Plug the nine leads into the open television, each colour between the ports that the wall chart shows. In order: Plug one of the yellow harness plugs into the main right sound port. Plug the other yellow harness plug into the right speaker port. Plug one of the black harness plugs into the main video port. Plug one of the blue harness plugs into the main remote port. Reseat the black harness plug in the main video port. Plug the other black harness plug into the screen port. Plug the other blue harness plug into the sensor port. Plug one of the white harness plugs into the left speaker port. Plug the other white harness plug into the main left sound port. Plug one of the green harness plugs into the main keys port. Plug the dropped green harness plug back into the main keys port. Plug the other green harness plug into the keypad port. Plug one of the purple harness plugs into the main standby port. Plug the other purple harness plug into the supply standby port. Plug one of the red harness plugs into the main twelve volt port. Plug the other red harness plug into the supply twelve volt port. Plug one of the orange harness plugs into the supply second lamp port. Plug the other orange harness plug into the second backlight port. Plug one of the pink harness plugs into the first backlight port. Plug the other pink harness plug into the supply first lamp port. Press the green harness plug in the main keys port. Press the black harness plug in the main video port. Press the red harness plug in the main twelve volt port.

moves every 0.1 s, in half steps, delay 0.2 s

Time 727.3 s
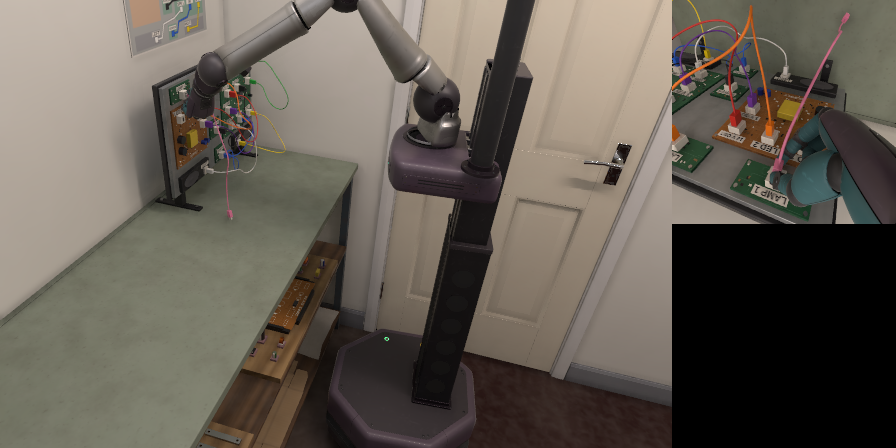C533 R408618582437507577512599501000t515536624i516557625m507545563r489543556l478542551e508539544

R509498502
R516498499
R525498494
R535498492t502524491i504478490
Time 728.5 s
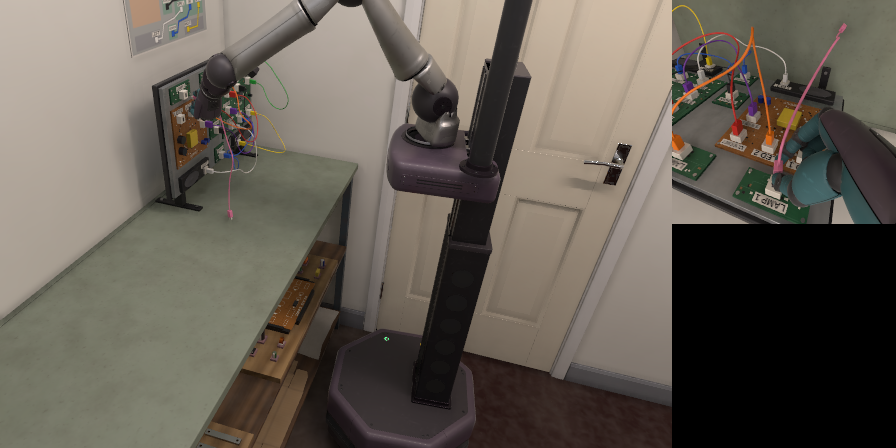C533 R414618581437507577512599501001t512536624i517558626m507545562r489543556l478542551e511535542

hold
hold
R518510497494500502500
R533522492487502506500
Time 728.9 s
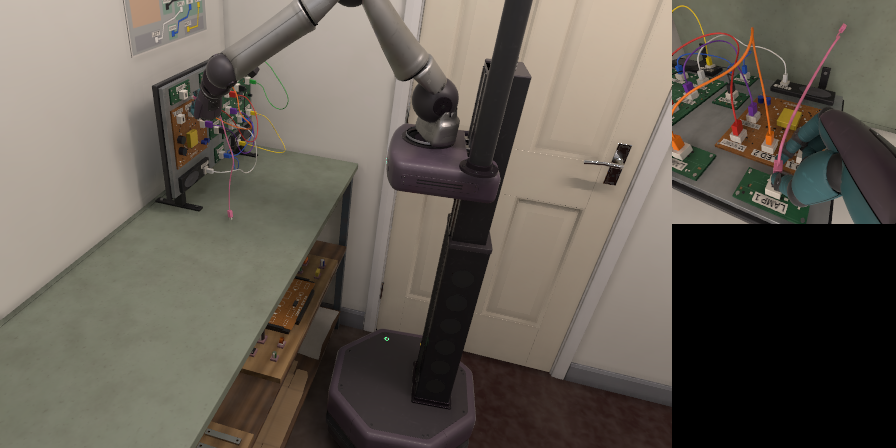C533 R414618581437507577513599501001t513536624i517558626m507545563r489543556l478542551e511535542

R544532487474504510500
R544536487464506513500
R540540488456508515500
R534544488453508516500t504513496
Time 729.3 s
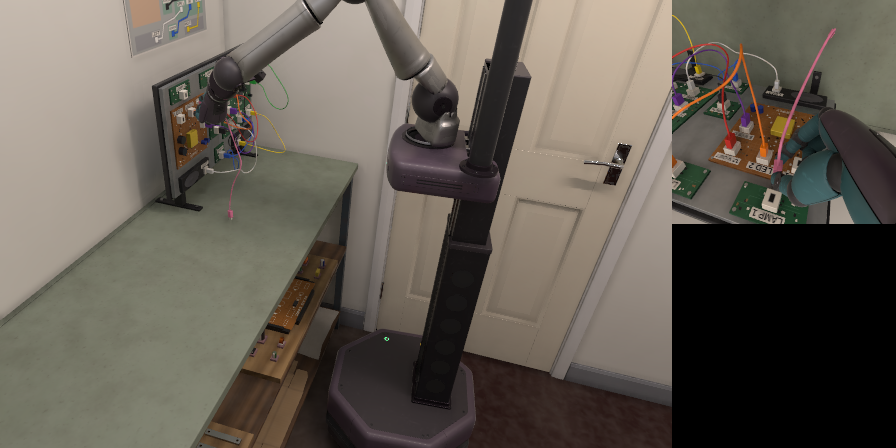C533 R419623579438513577508599490001t513536624i517558626m507545563r489543556l478542551e514533543

R530546489453508516500
R527550486453508516500
R525554486453508516500t504516495i502485494
R523560485451508517500t503513496i501488495
